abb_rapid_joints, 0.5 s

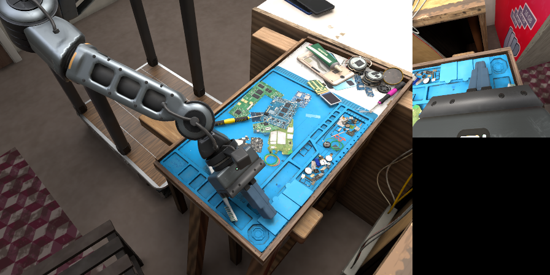R joints 79 87 -113 101 33 -26 -118, 912 -289 28, 80 -1 -60, 0 -100 1, 0. Torso joints 180. Camera 1039 -513 585, -48 39 -79, 71 70 -9
MoveAbsJ [78.8,87.2,-113.4,101.0,32.6,-26.0,-118.2], vmax, fine, tool0;
g_MoveTo 0.0;
Set_torso [179.8];

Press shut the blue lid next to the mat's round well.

MoveAbsJ [81.8,92.3,-112.7,106.7,35.4,-26.6,-117.0], vmax, fine, tool0;
g_MoveTo 40.0;
